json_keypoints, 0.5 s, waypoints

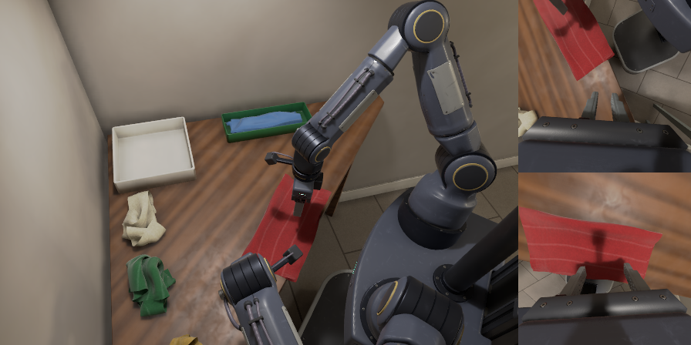R 379 -26 77, 0 -1 -100, 35 -94 1, 70. L 341 253 132, 6 -34 -94, -86 46 -22, 24. Base. Camera 223 521 889, 28 -55 -78, -86 -50 4
{"right": {"points": [378.7, -25.0, 197.5, 363.4, 16.4, 77.2, 394.4, -67.9, 77.8]}, "left": {"points": [333.8, 294.1, 244.3, 321.8, 263.5, 126.8, 359.4, 243.2, 136.4]}, "base": [0.0, 0.0, 0.000]}

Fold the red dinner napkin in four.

{"right": {"points": [384.9, 5.4, 176.4, 380.0, 49.2, 56.1, 390.8, -40.0, 56.7]}, "left": {"points": [333.8, 294.1, 244.2, 321.9, 263.5, 126.8, 359.5, 243.2, 136.4]}, "base": [0.1, 0.2, 0.001]}
